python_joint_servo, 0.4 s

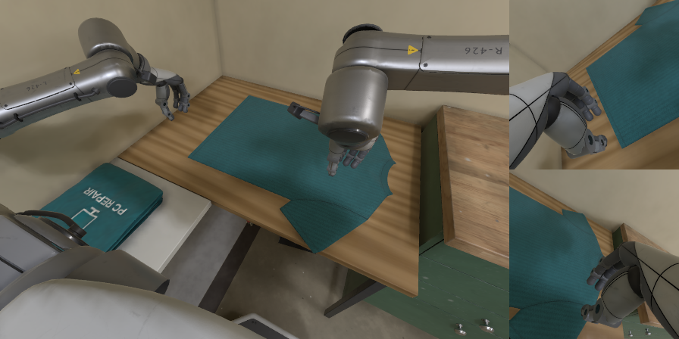R joints 99 34 -78 112 -112 99 -65, 511 11 227, 1 0 -100, 95 -31 1, 32, tips 14 26 134, 25 74 136, 6 74 135, -11 75 131. L joints -1 85 8 129 68 -69 40, 519 476 225, -1 0 -100, -100 2 1, 32, tips 14 -26 134, 25 -74 135, 6 -74 135, -11 -75 131. Torso joints 699. Base. Head 26 49. Camera 125 36 595, 59 28 -75, 43 -90 0
right.servo_j([1.734, 0.598, -1.356, 1.955, -1.955, 1.737, -1.143])
right.gripper.move(0.032)
right.move_thumb(0.014, 0.026, 0.134)
right.move_index(0.025, 0.074, 0.136)
right.move_middle(0.006, 0.074, 0.135)
right.move_ring(-0.011, 0.075, 0.131)
left.servo_j([-0.018, 1.485, 0.138, 2.254, 1.179, -1.211, 0.697])
left.gripper.move(0.032)
left.move_thumb(0.014, -0.026, 0.134)
left.move_index(0.025, -0.074, 0.135)
left.move_middle(0.006, -0.074, 0.135)
left.move_ring(-0.011, -0.075, 0.131)
torso.move(0.699)
base.move(0.000, 0.000, 0.000)
head.move(0.449, 0.851)

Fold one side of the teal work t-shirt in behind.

right.servo_j([1.712, 0.489, -1.502, 1.991, -1.983, 1.730, -0.873])
right.gripper.move(0.030)
right.move_thumb(0.014, 0.027, 0.134)
right.move_index(0.024, 0.074, 0.135)
right.move_middle(0.006, 0.075, 0.135)
left.servo_j([0.022, 1.381, -0.052, 2.200, 1.002, -1.139, 0.689])
left.gripper.move(0.026)
left.move_thumb(0.015, -0.028, 0.134)
